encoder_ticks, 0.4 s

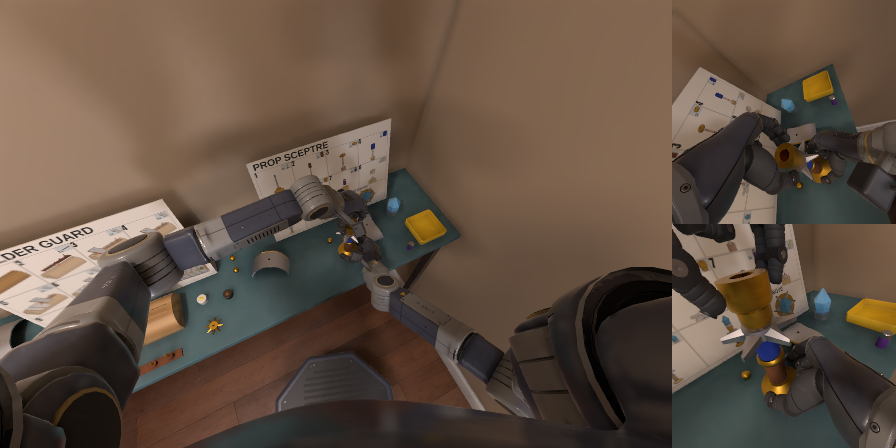R joints 90 18 -131 74 -55 -28 145, 475 -99 814, 46 55 -69, 78 -63 1, 29, tips 22 17 125, 18 77 125, 7 45 63, -10 42 56, -22 42 51. L joints 13 54 -85 81 41 -53 22, 476 -95 965, -1 0 -100, -65 76 0, 45, tips 15 -17 124, 24 -77 125, 7 -77 125, -10 -41 65, -22 -40 57. Torso joints 726. Base. Camera 98 -8 1573, 53 -7 -84, -12 -99 0
3073,2254,552,2894,1427,1732,3698,29,22,17,125,18,77,125,7,45,63,-10,42,56,-22,42,51,2194,2661,1081,2966,2514,1440,2299,45,15,-17,124,24,-77,125,7,-77,125,-10,-41,65,-22,-40,57,726,0,0,2048

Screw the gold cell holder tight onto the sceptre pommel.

3064,2242,569,2871,1434,1741,3684,13,16,31,123,16,65,123,7,45,63,-11,42,56,-21,41,51,2022,2600,1187,2943,2184,1130,2875,45,15,-17,124,24,-76,125,7,-77,125,-10,-41,66,-22,-40,58,724,0,0,2048
